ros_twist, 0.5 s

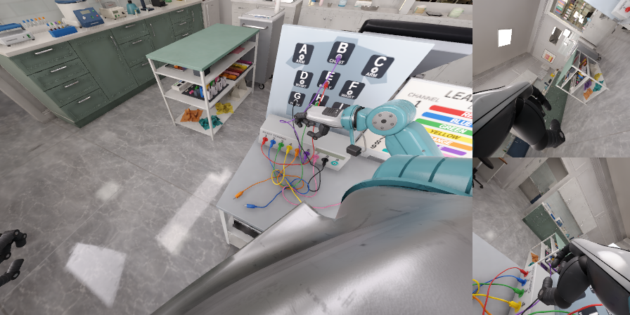R 328 -456 230, 36 -11 -93, 91 27 32, 13, tips 17 28 106, 17 67 107, 7 43 74. L 429 338 182, 55 -6 -83, -71 50 -50, 13, tips 18 -27 107, 17 -67 108, 7 -43 74. Base. Head -33 52. Camera 117 -41 598, 51 -34 -79, -55 -84 0

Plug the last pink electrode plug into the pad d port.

right_twist: {linear: {x: -0.212, y: -0.087, z: -0.137}, angular: {x: -0.28, y: 0.15, z: -0.41}}
right_gripper: {position: 0.013}
right_thumb: {thumb_x: 0.000, thumb_y: 0.000, thumb_z: 0.000}
right_index: {index_x: 0.000, index_y: 0.000, index_z: 0.000}
right_middle: {middle_x: 0.000, middle_y: 0.000, middle_z: 0.000}
left_twist: {linear: {x: 0.000, y: 0.000, z: 0.000}, angular: {x: 0.00, y: 0.00, z: 0.00}}
left_gripper: {position: 0.012}
left_thumb: {thumb_x: 0.000, thumb_y: 0.000, thumb_z: 0.000}
left_index: {index_x: 0.000, index_y: 0.000, index_z: 0.000}
left_middle: {middle_x: 0.000, middle_y: 0.000, middle_z: 0.000}
cmd_vel: {linear: {x: 0.000, y: 0.000}, angular: {z: 0.000}}
head: {pan: 0.00, tilt: 0.00}
